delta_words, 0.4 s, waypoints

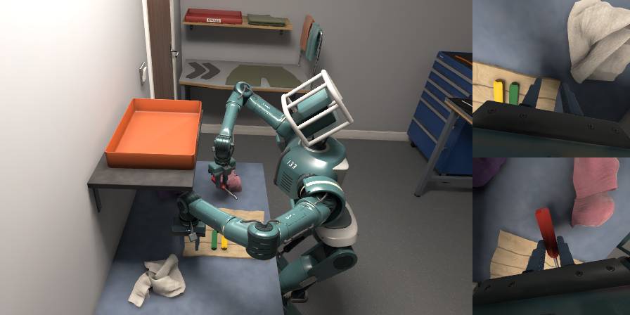R -12 934 1168, 0 100 0, 79 0 62, 24. L -111 958 838, 0 100 -1, -100 0 -2, 38. Base. Camera 1028, 3 56 83, 100 -6 0

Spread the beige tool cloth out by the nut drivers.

R right 2 down 2 near 52 cw 13 close 24 L left 5 down 1 near 7 tipaway 0 B500500500
